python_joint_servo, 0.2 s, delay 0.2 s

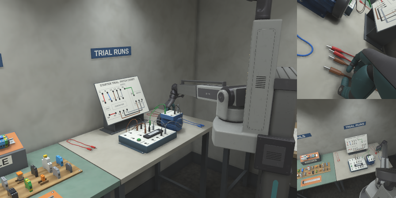R joints 47 82 308 27 -94 -108, 596 -488 16, -11 -9 -99, 48 87 -13, 2, tips 18 33 105, 18 63 105, 6 37 87, -9 31 78, -19 32 71. Torso joints 704. Base. Camera -52 1342 667, 41 -88 -26, -91 -42 -1
arm.servo_j([0.826, 1.423, 0.308, 0.470, -1.632, -1.889])
arm.gripper.move(0.002)
arm.move_thumb(0.018, 0.033, 0.105)
arm.move_index(0.018, 0.063, 0.105)
arm.move_middle(0.006, 0.037, 0.087)
arm.move_ring(-0.009, 0.031, 0.078)
arm.move_little(-0.019, 0.032, 0.071)
torso.move(0.704)
base.move(0.000, 0.000, 0.000)

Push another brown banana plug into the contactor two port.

arm.servo_j([0.822, 1.400, 0.308, 0.467, -1.616, -1.892])
arm.move_little(-0.018, 0.032, 0.071)
